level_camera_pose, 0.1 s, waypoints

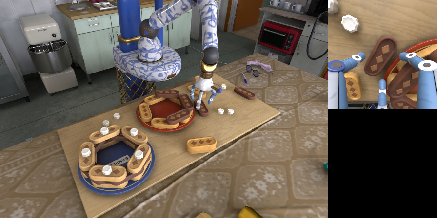R 181 647 873, -8 100 -1, -98 -8 -19, 86, tips 0 -51 147, 44 25 146, -44 25 146. Base. Camera 706, 0 62 78, 100 1 0
R545662468492600499402492481086t500500500i500500500m500500500 B500500500

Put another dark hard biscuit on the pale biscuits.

R545667468492600499402492480087i501500500
